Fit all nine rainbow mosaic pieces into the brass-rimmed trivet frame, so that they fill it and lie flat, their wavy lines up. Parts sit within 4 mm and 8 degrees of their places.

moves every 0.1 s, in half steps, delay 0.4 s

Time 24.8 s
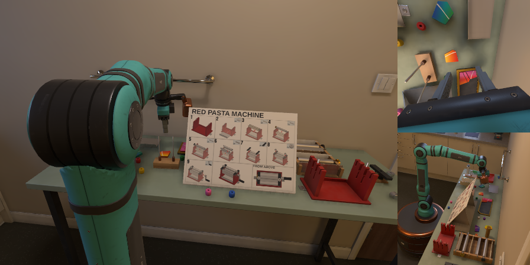C524 R463592467501597525486475596054

R403442407502468498500
R407442407500468498500
R411444409500470498500
R417446413498472500500
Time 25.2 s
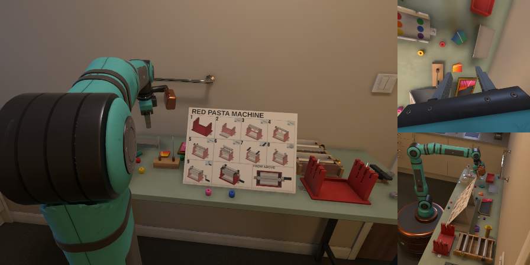C524 R446581455496595532467469589054

R429454423498476500500
R443462437498480502500
R459472455498486502500
R472480470498490502500
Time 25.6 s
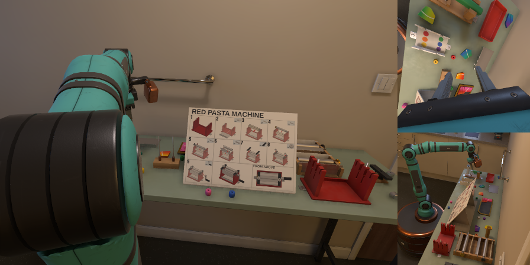C524 R430572440492594532452468582054

R484488482
hold
hold
hold
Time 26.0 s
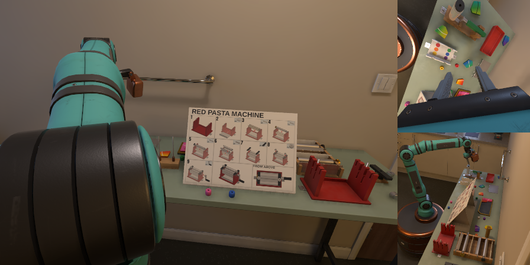C524 R420566430488595530442469575054

hold
hold
hold
R502500498
hold
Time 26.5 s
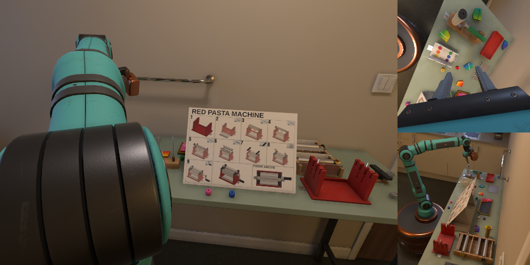C524 R418564428487595529441469574054

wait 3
B499498500
B497493500
B495488500
B492483500
B490478500
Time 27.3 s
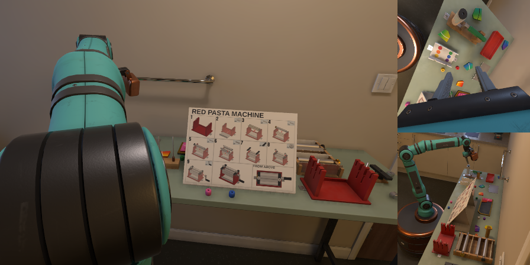C524 R418565428487595529441469574054

B488472500
B486468500
B484464500
B482460500
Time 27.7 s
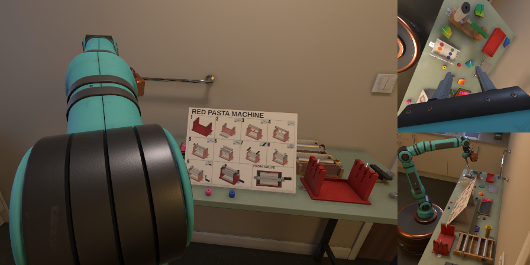C524 R424565427487595529441469574054

B480455500
B478451500
B477448500
B476445500
